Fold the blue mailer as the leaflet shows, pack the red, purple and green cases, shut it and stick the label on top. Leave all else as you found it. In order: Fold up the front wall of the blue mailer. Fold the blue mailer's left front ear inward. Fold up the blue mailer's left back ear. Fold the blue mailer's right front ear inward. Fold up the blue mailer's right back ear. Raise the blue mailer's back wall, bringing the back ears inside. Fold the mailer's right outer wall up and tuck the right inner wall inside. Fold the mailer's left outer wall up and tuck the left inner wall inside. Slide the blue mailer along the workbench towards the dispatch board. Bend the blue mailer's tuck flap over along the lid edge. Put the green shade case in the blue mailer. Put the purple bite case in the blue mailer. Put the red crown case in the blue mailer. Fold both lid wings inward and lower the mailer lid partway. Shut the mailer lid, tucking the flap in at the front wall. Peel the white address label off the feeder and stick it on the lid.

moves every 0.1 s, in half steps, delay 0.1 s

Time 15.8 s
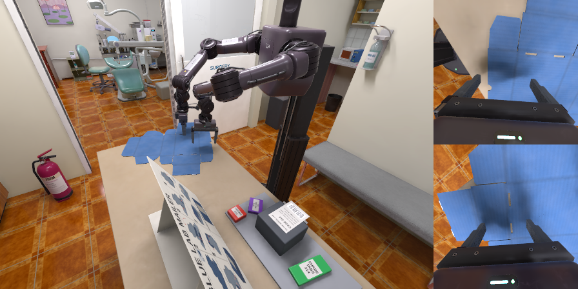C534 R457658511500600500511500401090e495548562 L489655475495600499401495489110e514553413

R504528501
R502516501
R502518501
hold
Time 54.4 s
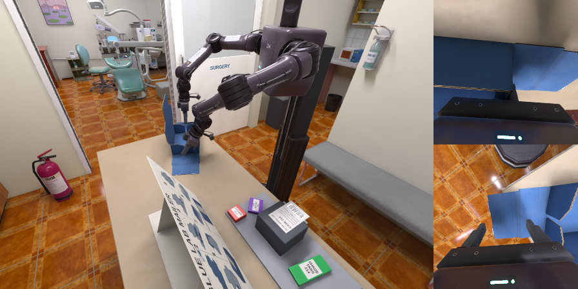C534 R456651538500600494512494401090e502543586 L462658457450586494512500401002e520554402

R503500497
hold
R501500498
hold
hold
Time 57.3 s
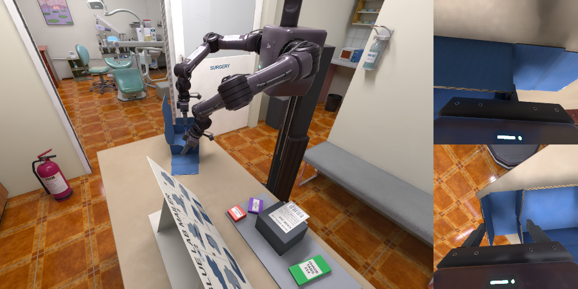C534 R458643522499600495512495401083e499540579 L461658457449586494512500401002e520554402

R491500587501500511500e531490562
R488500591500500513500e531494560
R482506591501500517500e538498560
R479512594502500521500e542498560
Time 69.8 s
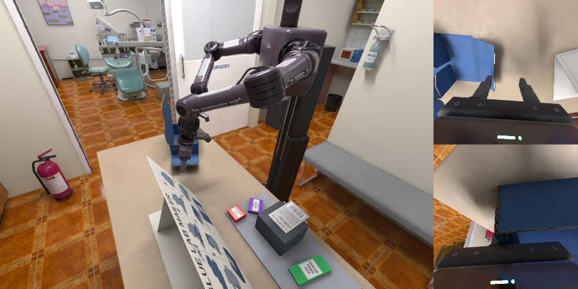C534 R454657509449586494512500401009e499553576 L468645413477597498512501401060e540543377

L502502475
L501500492
hold
hold
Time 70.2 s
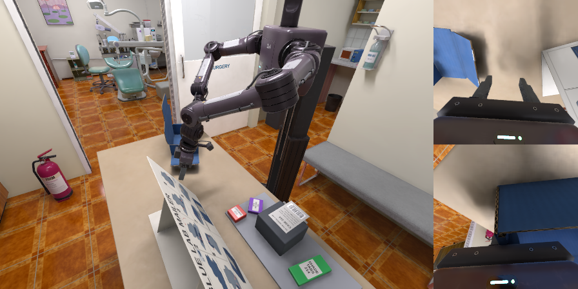C534 R454657509449586494512500401009e499553576 L468646407474596497513500401060e543543376

hold
hold
hold
L501522504499500504500
L499544508499500510500
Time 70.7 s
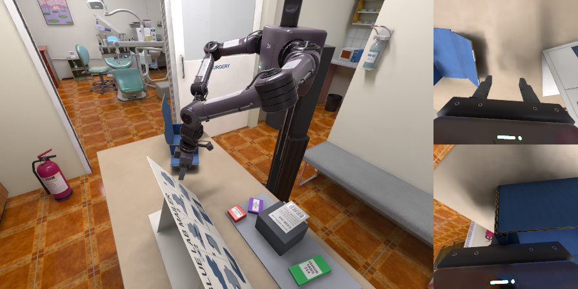C534 R453657509449586494512500401009e499553576 L468648407473596496513500401060e543544376

L499552508498500512500
L499544508499500510500e493522508
L498524518499500508500e489508509
L497500530498500508500
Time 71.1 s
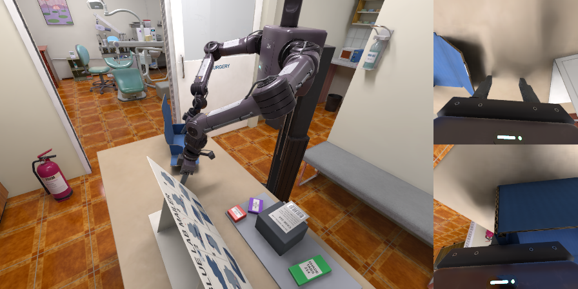C534 R453657509449586494512500401009e499553576 L467657410466594496513500401060e542548377

L497478537498500508500
L498466539500500506500
L496466547500500506500
L493470556498500506500
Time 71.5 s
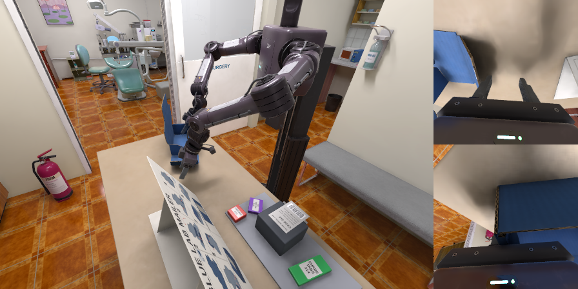C534 R453657509449586494512500401009e499553576 L466651418460592495513500401060e541547378

L494474559499500504500
L494472559501500504500
L494468553500500506500e475492519
L494464551497500510500
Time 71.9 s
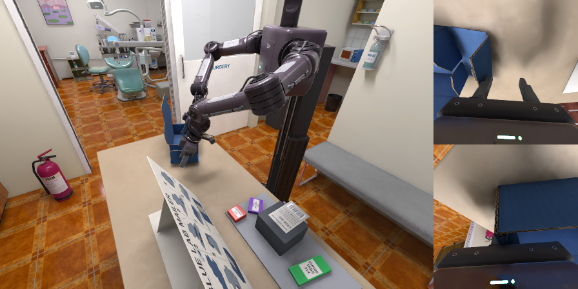C534 R453657509449586494512500401009e499553576 L465645430457590495513500401060e536547381

L496466551498500512500
L495468555498500512500
L494474557499500510500
L494484559499500508500
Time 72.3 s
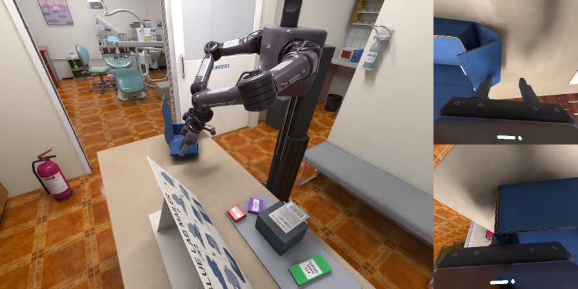C534 R453657509449586494512500401009e499553576 L463639440450586493513500401060e532546384

L494494559e464506539
L494502557e463508543
L494514553e468516540
L496528545e475524538
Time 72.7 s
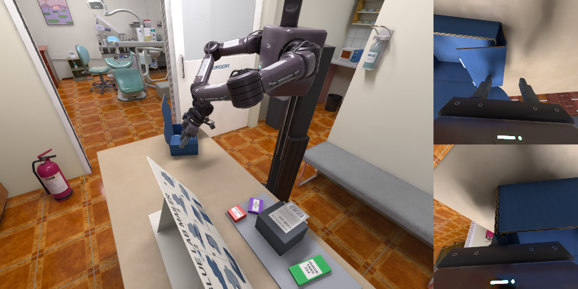C534 R453657509449586494511500401009e499553576 L462639454448585493513500401060e524549394

L497540529499500502500e482520530
L500548515
L498548506
L498542499500502500460
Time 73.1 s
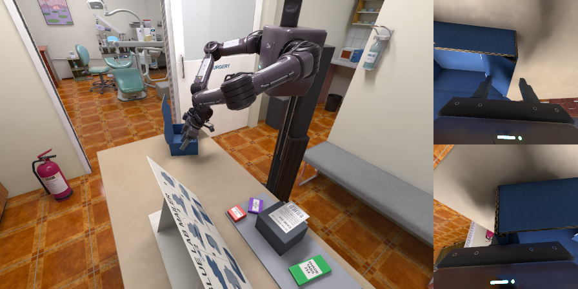C534 R453657509449586494511500401009e499553576 L461648459447584493513500401060e521554399

L497534495498500499460
L495528494500500500460
L493526496500500500460
L492524491500500500470
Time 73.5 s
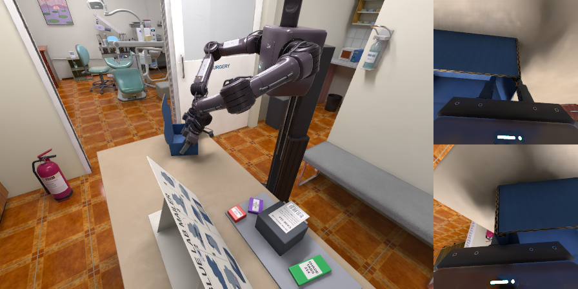C534 R453657509449586494511500401009e499553576 L460654459447584494513501401029e521557400

L495516490
L497510495498500499491
hold
L497508501500498500500
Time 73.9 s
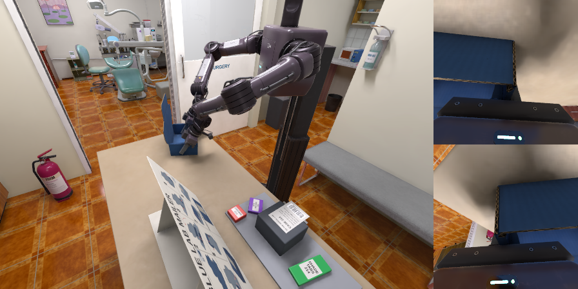C534 R454657509449586495511500401009e499553576 L460656457447585494512500401009e522557400

L497516501
L497524501e493508515
L497534501500498500496
L497540501500498500503
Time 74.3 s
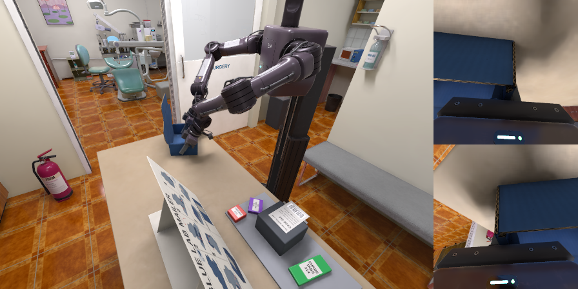C534 R453657509449586495511500401009e499553576 L459656457447584494512500401009e521557401

L497542501
hold
hold
hold
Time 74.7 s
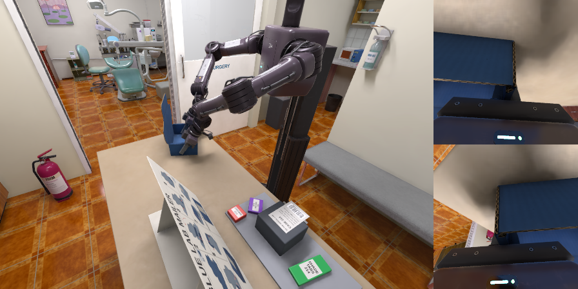C534 R453657509449586495511500401009e499553575 L460657458448585494512501401012e521557401

hold
hold
L494518498
L494508498
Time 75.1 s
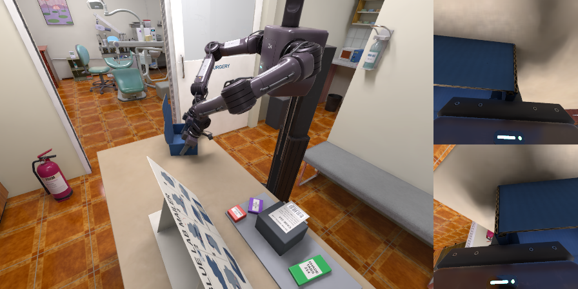C534 R454657509449586495511500401009e499553576 L460657458449586494512501401012e521558401

L494506498
L494506500
hold
hold
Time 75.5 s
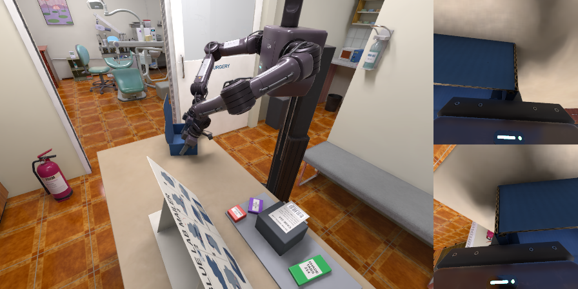C534 R454657510449586495510500401009e499553576 L459657458448585494513501401012e521558401

L506476500498500499518
L514442502499500496500e500472487
L516422503501498496500e499464489
L519418506499500496500e500468487
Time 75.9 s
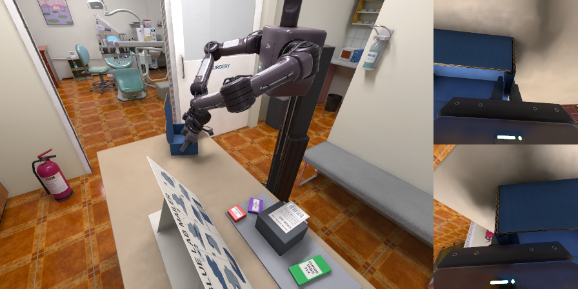C534 R454657509450586493512499401009e499553577 L462647458451587494513500401016e521553398

L520418509491514495500e495464494
L518420508484528497540e493454502
L517420512477538499540
L517420514475544498540
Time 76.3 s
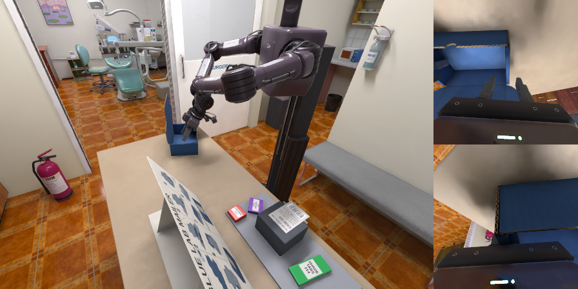C534 R454657509449586494512500401009e499553576 L466629460452587494494489401059e520543397

L514424515473546498540
L512428514473546500540e489448513
L505436518472544502500e488432525
L498444518472542504500e489418534
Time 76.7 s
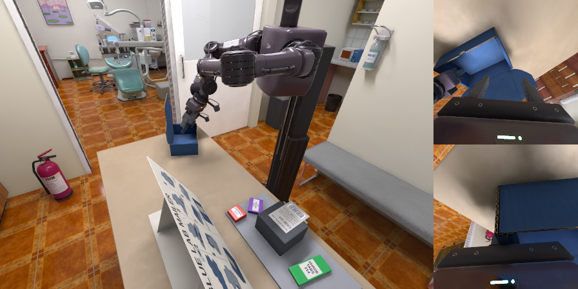C534 R453657509449586494512500401009e499553576 L468613463450586493460470413087e519531400

L490452518469542505500e489428541
L483458520469542505500e492448537
L483462522469542505500
L481462521469542505500
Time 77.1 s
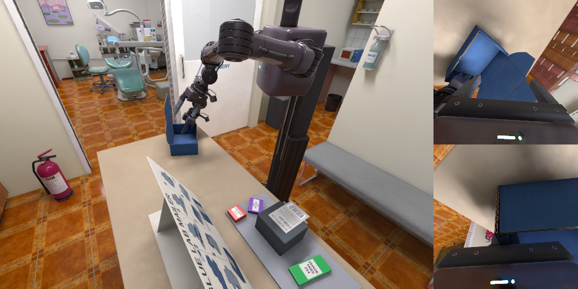C534 R453657509449586494512500401009e499553576 L465604468444582490437450440110e517518408

L481462521469542505500
L483462522469542505500
L483462522469542505500
L483464520473540506500
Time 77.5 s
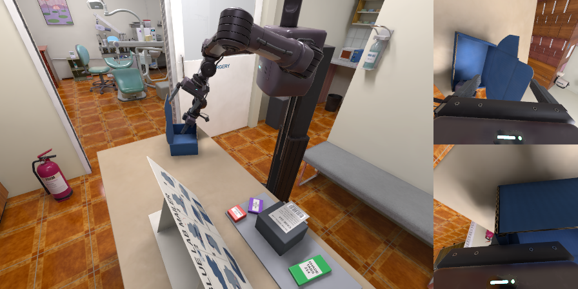C534 R453657509449586494512500401009e499553576 L461596472439578490426439472110e517513412

L490478512484524503500
R504512501500500506500 L497494503
hold
L502500501500500500500
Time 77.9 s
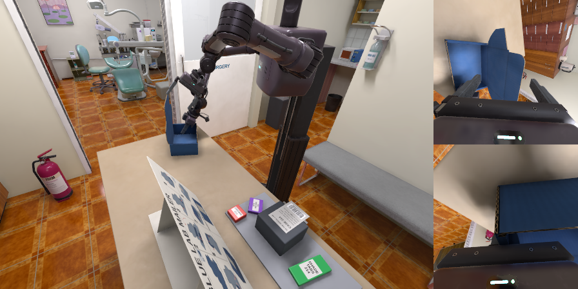C534 R453657509449586494512500401009e499553576 L459592474436576492424436490110e517510414

hold
hold
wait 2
L503500499e501494504
Le501494504
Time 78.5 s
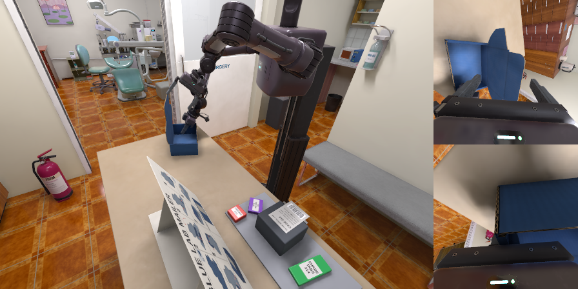C534 R453657509450586494512500401009e499553576 L459592474436576492424436490110e517509414

L504500499
hold
hold
hold
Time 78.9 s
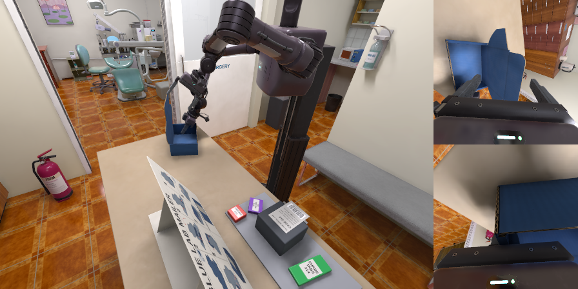C534 R453657509450586494512500401009e499553576 L459592474436576492424436490110e517509414

L487514496
L472528495
L470534495500502500500
L470534495
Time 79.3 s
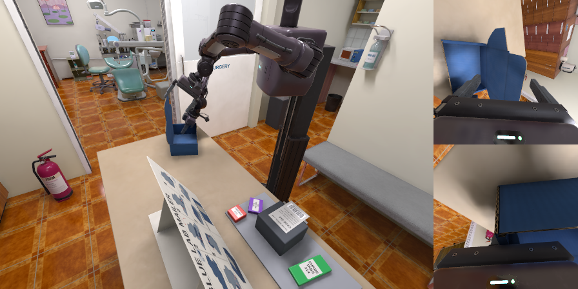C534 R453657509449586494512500401009e499553576 L454598473436577492424436491110e516512414

L470534495
L472530495
L484518497
hold
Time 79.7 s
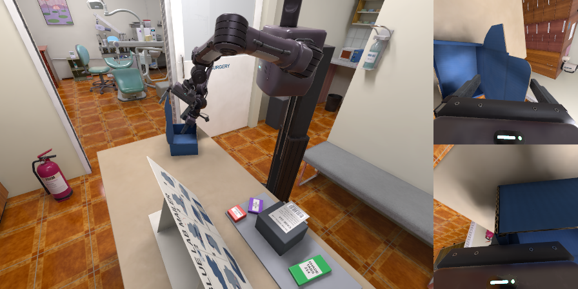C534 R453657509450586494512500401009e499553576 L448604472436577492424436491110e514517415

hold
L502498501500500500460
L502498501500500500460
L502500501500500500460
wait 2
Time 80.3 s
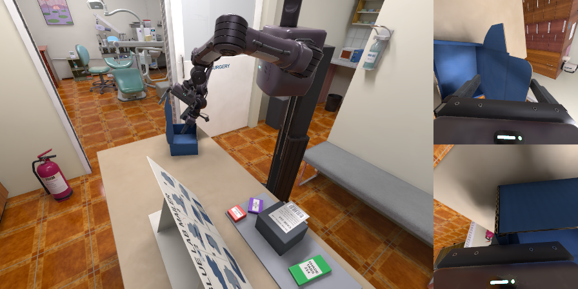C534 R453657509449586494512500401009e499553576 L448604472436577492424436491103e514517415

L501498498500500500460
L503502499500502500460
L503506499500500500460
L503508499501500498460
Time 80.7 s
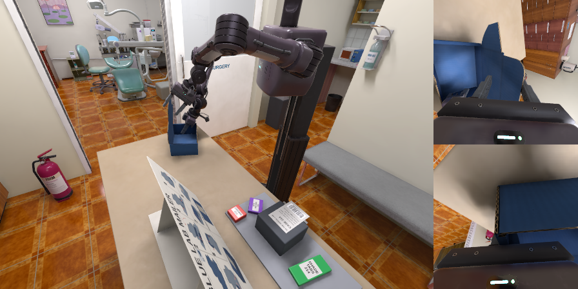C534 R454657509449586494511500401009e499553576 L448603472435576492425435491046e514516415

L503510499501500498461
hold
L499502497500500500500
hold
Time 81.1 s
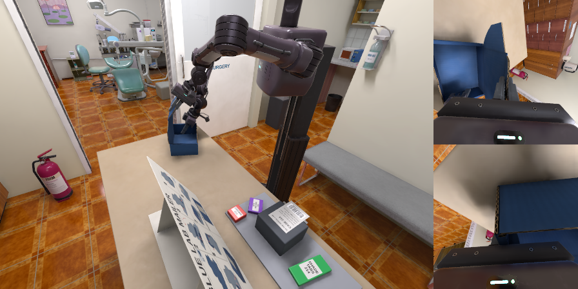C534 R454657509449586494511500401009e499553576 L449605472436577492424436491002e514517415

hold
L498496499500500506500
L494498498498500518500
L489502496497500530500
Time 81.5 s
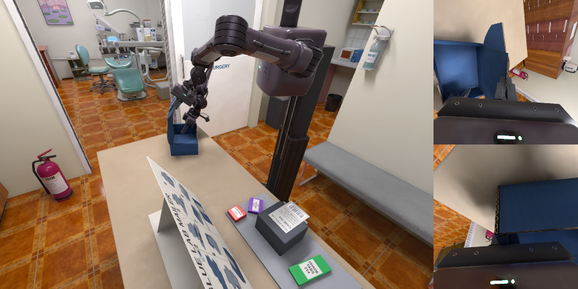C534 R454657509449586494511500401009e499553576 L448605472436577492424436491002e514517415

L484502497497500535500e490512518
L482504496495500536500e488514525
L476506497495500536500e487518527
L472510495495498536500e489524528
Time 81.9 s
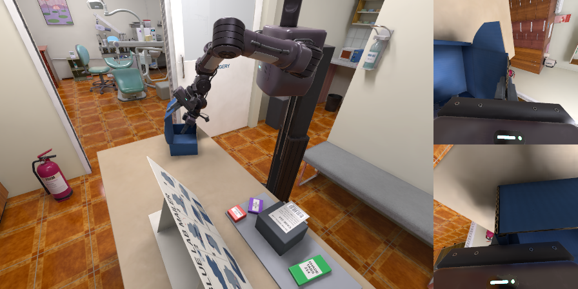C534 R453657509449586494511500401009e499553576 L445606472418556491444417494002e512520419

L472512495495498534500e485528535
L474516496495498534500
L476518497495498534500
L478518497497500530500
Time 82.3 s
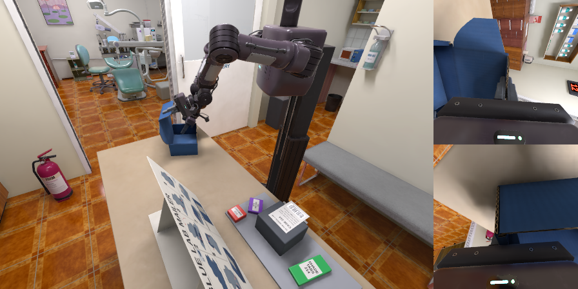C534 R453657509449586494512500401009e499553576 L439608471406531489469405496002e509526426

L486512498497500516500
L496506499499500502540
L504500499500498485540
L509496499503498471540
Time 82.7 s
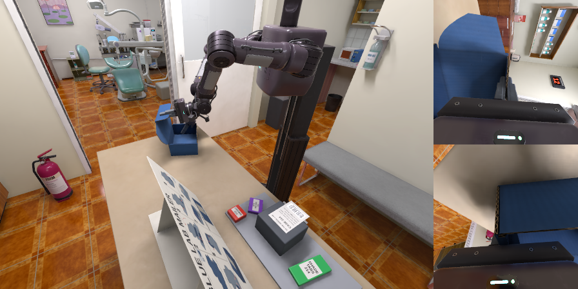C534 R454657509449586494511500401009e499553576 L436610471403521489479402497002e509527428

L511492499503500465540
L515490500503500463540e511468472
L520482502505500466528e512468475
L529476503505500466500e513472473
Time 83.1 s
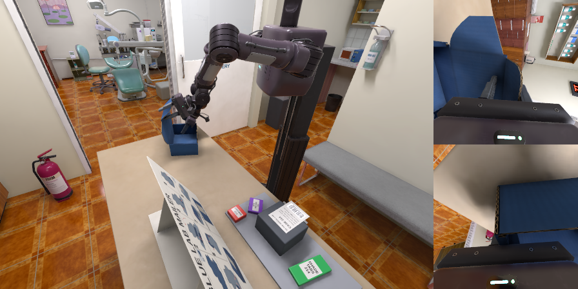C534 R454657509449586494512500401009e499553576 L439607471412546490454411495044e511520421

L536472505503500465500e514472475
L542466505502500467500e515470480
L553454504503500476500e516468482
L557446506503498484500
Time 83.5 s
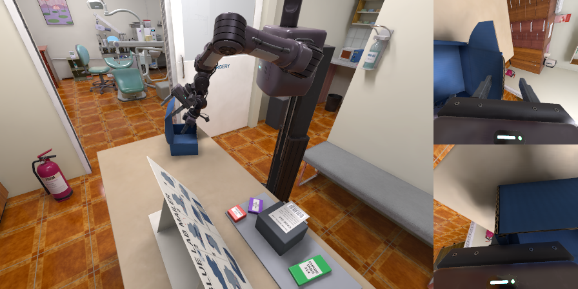C534 R454657509449586494512500401009e499553576 L447600472426567491434425492060e515513416

L539464504501498492500
hold
L500500500
hold
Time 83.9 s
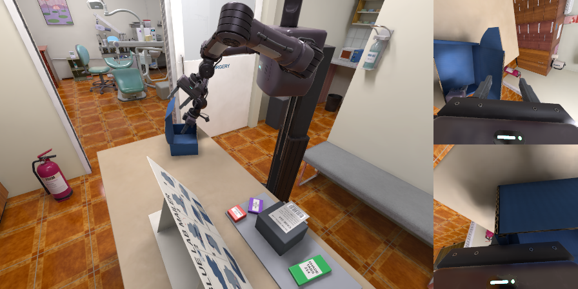C534 R454657509449586494512500401009e499553576 L454594473430570491430429491060e517510415

hold
hold
L529508469517480493500
L555516438534460486500
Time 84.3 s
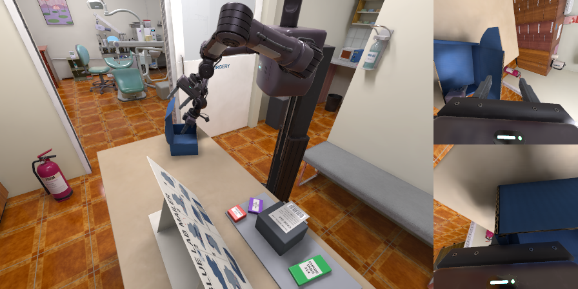C534 R453657509449586493512499401009e499553576 L456595470432572491429431483060e517511412

L563520426539454483500e532520418
L562520423539454483500e544516413
R503504503 L552520422536458484500e553524414
R502494501 L543520417530462484503e563526413
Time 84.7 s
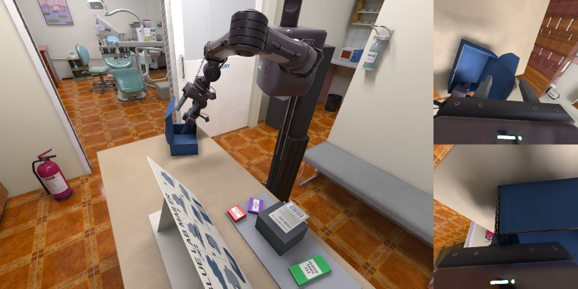C534 R454657509449586494512500401009e499553576 L469600453444583492435451442060e527515393

R500486500 L534520408521470486500e569526421
R501480496 L525518401514476490500
R507482485498498499500 L520520397509480490500
R509488478499498496500 L519520395509480490503
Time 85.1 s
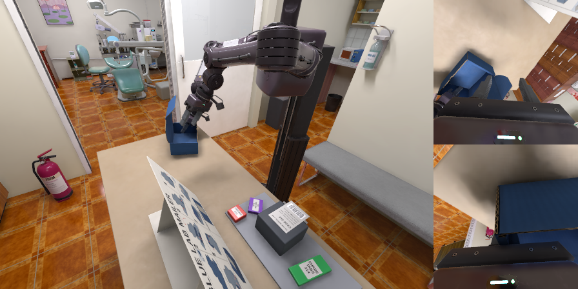C534 R454655509447585494512500401009e499552577 L474604434452588493444464425063e540520379

R507494483 L515520394511478491500
R504498495 L513522393511478491500e569520467
L514522395510480488500e560520475
L514518397509480490500e550522482
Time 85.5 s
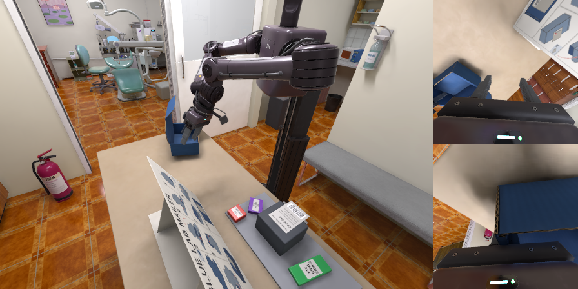C534 R455654505449586493513500401009e499552575 L478609407461592494456476413063e562528367

L516520398509478490500
L514518397511478491500
L514518395511480491500
L514518395509480490500
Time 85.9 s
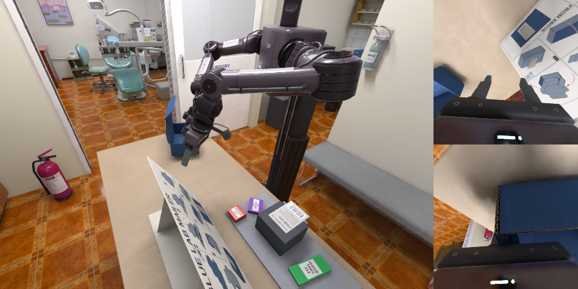C534 R455654506449586493513500401009e499552575 L481614383469595497470487405063e572532365

L514518397509478490500
L513518399509478490500
L514520397509480490500
L513516406509482492500e473494506
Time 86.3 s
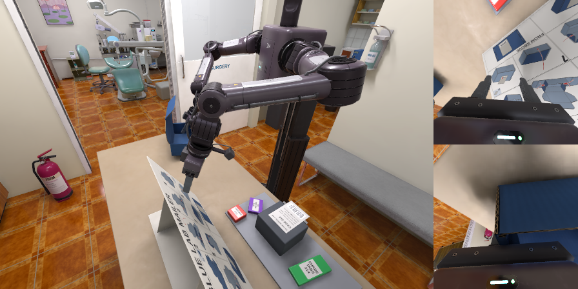C534 R455654506449586493513500401009e499552575 L484619360477597501485497401063e573533365

L509508444506488495500
L504500482
L504500501
hold
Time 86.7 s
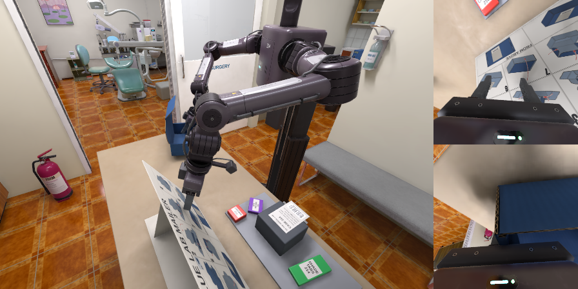C534 R455654506449586493513500401009e499552575 L485620352479598502490500400063e571533365

hold
hold
R503498503 L501496504
R503498505 L502496507
hold
